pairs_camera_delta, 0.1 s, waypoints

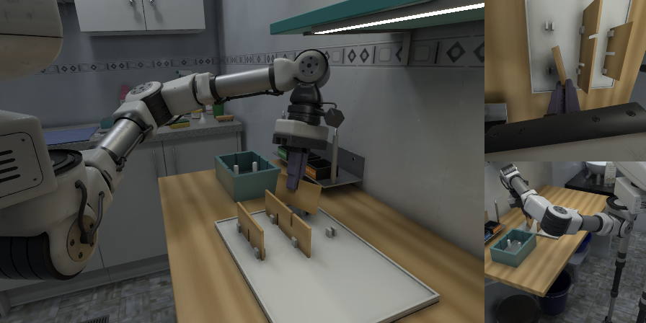R 104 44 590, -13 99 9, -78 -5 -63, 4. Camera 317, -5 -94 -33

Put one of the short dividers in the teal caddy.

position x=-21 y=-37 z=+19 rotation rx=-3.9 ry=-19.6 rz=-4.2 grip=-4
